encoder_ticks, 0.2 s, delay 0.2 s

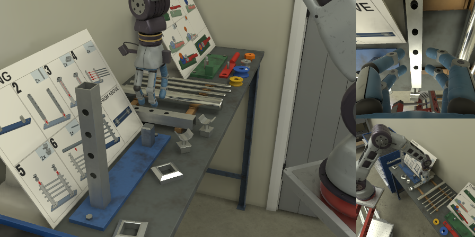R joints 60 34 101 1 45 69, 558 -489 87, 1 0 -100, -64 -77 -1, 36, tips 18 -26 146, 18 26 146, -18 26 147, -18 -26 147. Torso joints 419. Base. Camera 819 445 539, -30 -83 -47, -94 34 0
2735,2436,3200,2054,2556,2830,36,18,-26,146,18,26,146,-18,26,147,-18,-26,147,419,0,0,2048

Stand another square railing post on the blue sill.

2734,2470,3206,2049,2519,2834,36,18,-26,146,18,26,146,-18,25,146,-18,-26,147,419,0,0,2048
